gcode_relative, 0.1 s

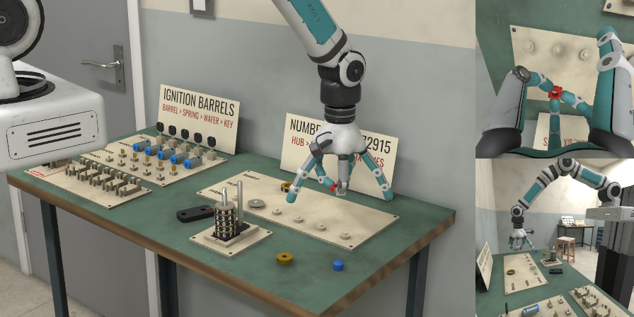R 676 -62 64, 0 0 -100, 59 81 0, 18, tips 0 -17 133, 95 -31 142, 10 14 133, -10 13 132, -95 -31 142. Base. Camera -225 -894 593, 58 74 -35, 78 -62 -1

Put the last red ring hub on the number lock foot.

G91 G1 X-11.1 Y4.0 Z16.8 A0.0 B-0.1 C-2.1 S3.2
M100 (little) 1.6 0.5 0.2
